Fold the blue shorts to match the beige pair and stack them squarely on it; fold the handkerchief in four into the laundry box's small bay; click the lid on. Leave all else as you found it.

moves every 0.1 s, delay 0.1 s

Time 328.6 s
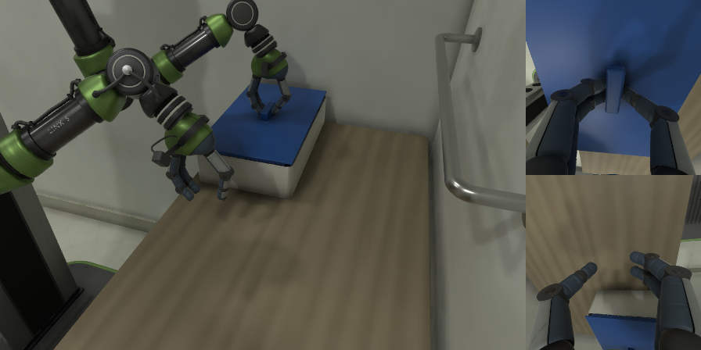C535 R477610391516599495408517536046t500468645i512531647m488531646e379589364 L505612480496600500595504470015t500517644i512485646m488485646e413590465

L499502499
hold
L499501499
L498501499
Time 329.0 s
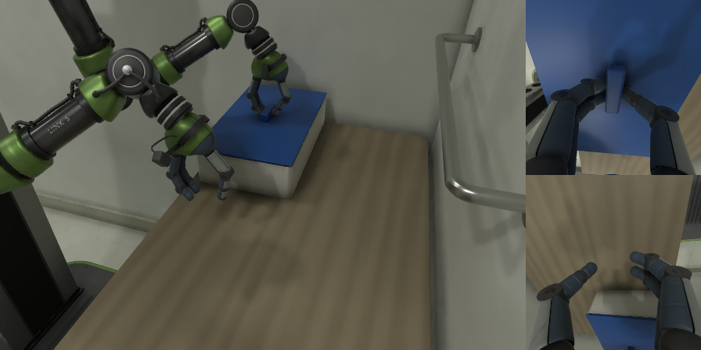C535 R477610391516599495408517536046t500468645i512531647m488531646e379589364 L505613480496600500595504470015t500517644i512485646m488485646e413590465

L498502500
L498502500
L499502500
hold
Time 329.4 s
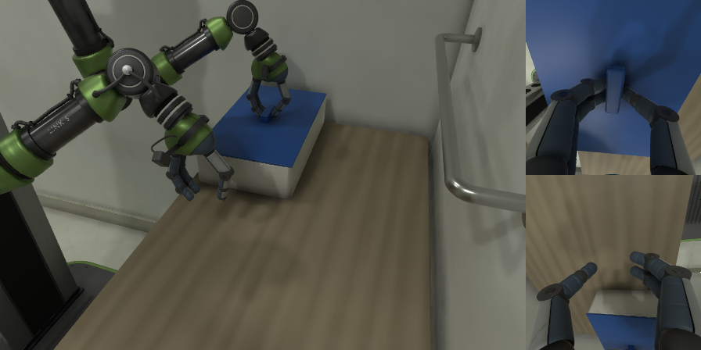C535 R477610391516599495408517536046t500468645i512531647m488531646e379589364 L505614480496600500595504470015t500517644i512485646m488485646e412590464

L499498500
hold
hold
hold
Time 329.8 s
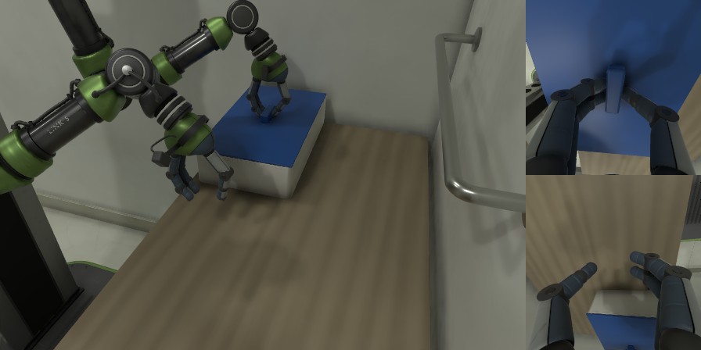C535 R477610391516599495408517536046t500468645i512531647m488531646e379589364 L505614480496600500595504470015t500517644i512485646m488485646e413590464

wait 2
L499499499
L498501499
L498504499
L498507499t500470484i500527485
L498509499
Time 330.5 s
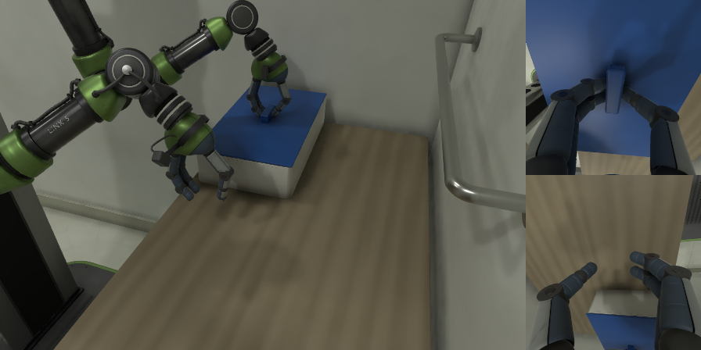C535 R477610391517599495408517536046t500468645i512531647m488531646e379589364 L505614480497600500595503470015t500517644i512485646m488485646e412590464

L498510499
L498511500
L498512500t500468482i500525488m500527487
hold
L498512500
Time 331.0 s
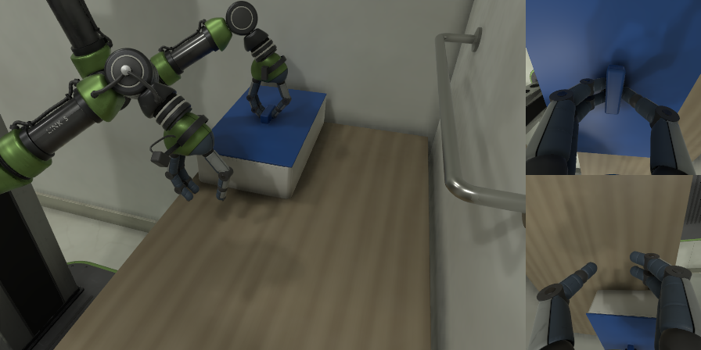C535 R477610391517599495408517536046t500468645i512531647m488531646e379589364 L505614480497600500595503470015t500517643i512484645m488485646e412590464

hold
hold
L497513500
hold
L497512500
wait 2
L497512500
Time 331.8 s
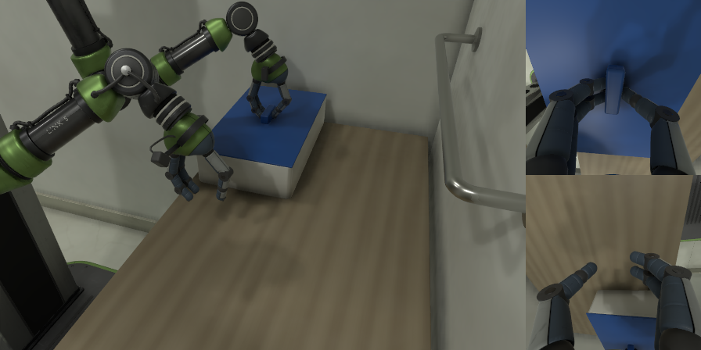C535 R477610391517599495408517536046t500468645i512531647m488531646e379589364 L505614480497600501595503470015t500517643i512485645m488485646e412590464

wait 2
L499505500
L497508500
L497509500
L497508500
L497507500
L497506500
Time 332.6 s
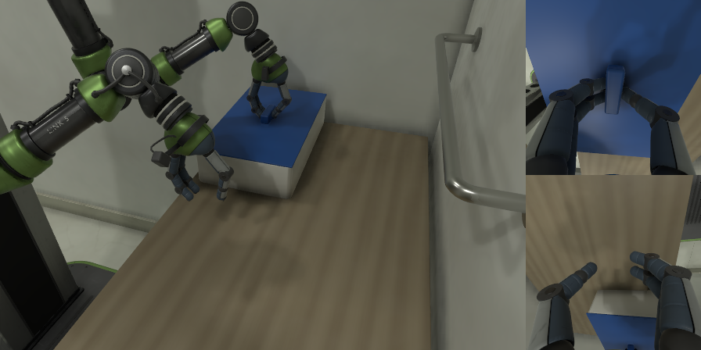C535 R477610391517599495408517536046t500468645i512531647m488531646e379589364 L505614480497600500595503470015t500517643i512485646m488485646e412590464

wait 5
L497505500
L497504500
L497503500
hold
L497502500
L497501500
hold
hold
hold
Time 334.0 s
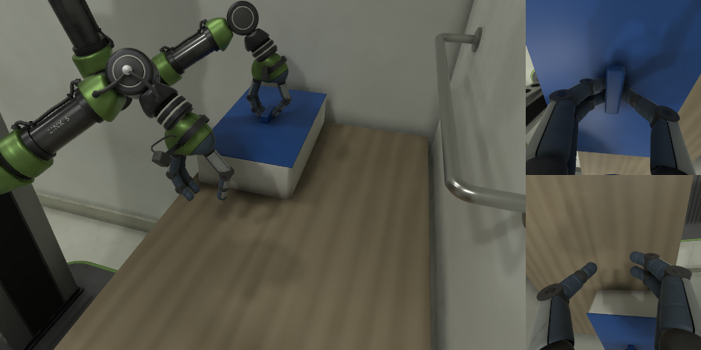C535 R477610391516599495408517536046t500468645i512531647m488531646e379589364 L505614480496600500595504470015t500517644i512485646m488485646e412590464

hold
hold
L497500500
hold
L498499500
hold
L498498500
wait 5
L499498499
hold
hold
L499497499
hold
L499496499
hold
hold
hold
hold
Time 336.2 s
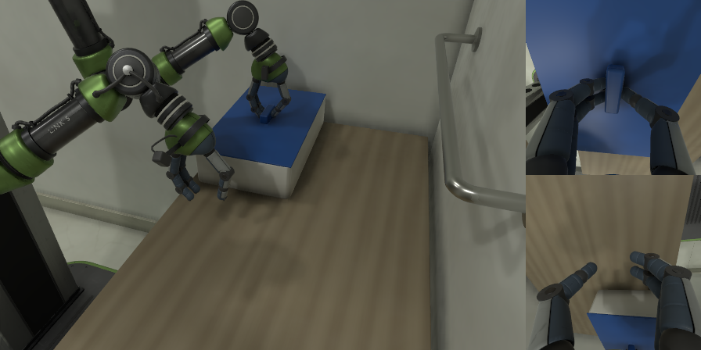C535 R477610391516599495408517536046t500468645i512531647m488531646e379589364 L505614480496600500595504470016t500517644i512484646m488484646e412590464

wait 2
L499497500t500483493i500514495m500515494
L499498500t500500499i500501500m500501500
Lt500501500i500499500m500499500
Lt500502500i500497500m500498500
Lt500503500i500497500m500497500
Lt500508500i500491499m500490499
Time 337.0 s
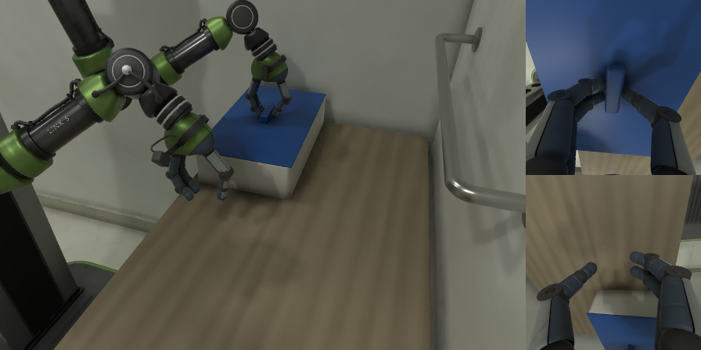C535 R477610391516599495408517536046t500468645i512531647m488531646e379589364 L505614480496600500595504470022t500520644i512481647m488481647e413590464

Lt500518501i500483500m500482499
Li500483500m500482500
L498499499m500488500
hold
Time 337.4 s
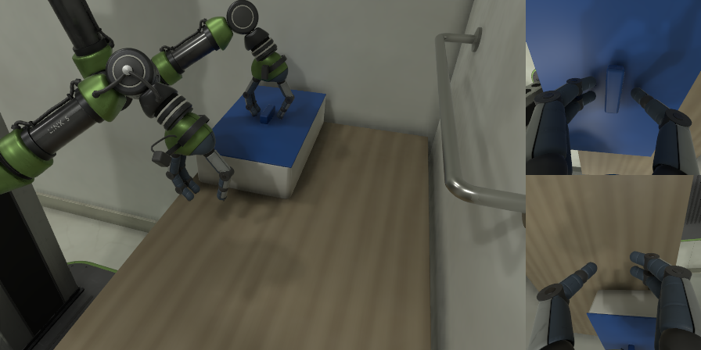C535 R477610391516599495408517536046t500468645i512531647m488531646e379589364 L505614480496600500595504470055t500537645i512465646m488464647e412590464

Lt500502500
hold
R499496499 L499497500
R499491499e500492500 L499492500e500492500
R499485500e500485500 L499484500e500485500
